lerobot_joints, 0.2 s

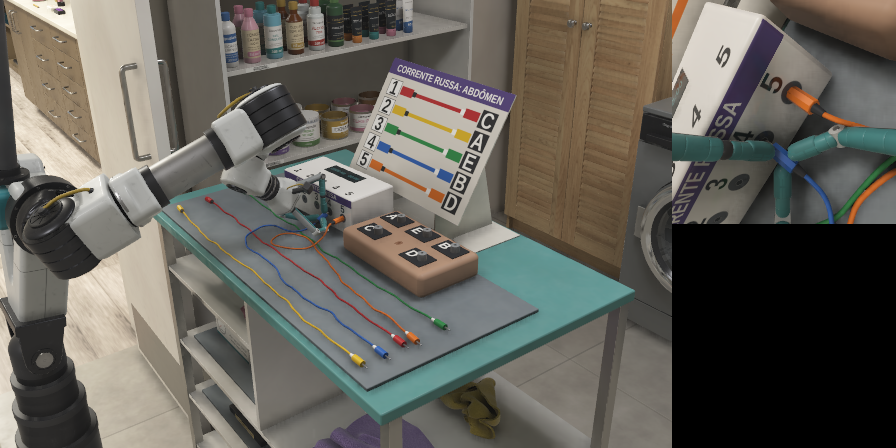R joints 123 16 -123 103 -128 58 102, 705 18 24, 76 6 -64, -64 -5 -76, 13, tips 0 -15 166, 10 5 167, -11 5 167. Torso joints 250. Base. Camera -175 -1384 832, 49 75 -44, 83 -56 -4
{"j1.pos": 122.9, "j2.pos": 15.6, "j3.pos": -123.1, "j4.pos": 102.9, "j5.pos": -127.7, "j6.pos": 57.5, "j7.pos": 101.8, "grip.pos": 7, "thumb_x.pos": 0.0, "thumb_y.pos": -15.5, "thumb_z.pos": 165.6, "index_x.pos": 10.2, "index_y.pos": 4.8, "index_z.pos": 166.8, "middle_x.pos": -10.5, "middle_y.pos": 4.8, "middle_z.pos": 166.8, "t1.pos": 249.6, "forward.pos": 0.0, "left.pos": 0.0, "turn_left.pos": 0.0}

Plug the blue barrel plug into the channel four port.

{"j1.pos": 122.7, "j2.pos": 15.7, "j3.pos": -123.1, "j4.pos": 102.1, "j5.pos": -127.6, "j6.pos": 56.9, "j7.pos": 101.1, "grip.pos": 0, "thumb_x.pos": 0.0, "thumb_y.pos": -7.5, "thumb_z.pos": 161.2, "index_x.pos": -2.2, "index_y.pos": -1.6, "index_z.pos": 160.0, "middle_x.pos": 2.2, "middle_y.pos": -0.7, "middle_z.pos": 160.1, "t1.pos": 249.6, "forward.pos": 0.0, "left.pos": 0.0, "turn_left.pos": 0.0}
